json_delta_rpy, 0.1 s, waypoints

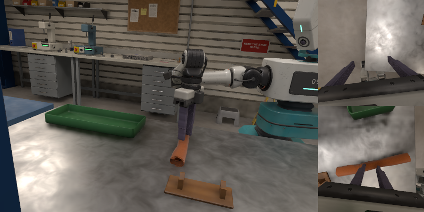R 347 -533 41, 1 0 -100, -85 52 0, 41. L 438 -38 241, 0 0 -100, 0 -100 0, 128. Base. Camera 1039 -613 354, -95 -3 -30, -5 100 7

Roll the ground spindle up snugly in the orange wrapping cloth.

{"right": {"position": {"x": -8.0, "y": -40.4, "z": -3.9}, "rotation": {"roll": -0.1, "pitch": 0.5, "yaw": -0.6}}, "left": {"position": {"x": 0.3, "y": -0.3, "z": -0.4}, "rotation": {"roll": 0.1, "pitch": 0.0, "yaw": 0.0}}, "base": {"forward": 0.2, "left": 0.0, "turn_left": 0.0}}
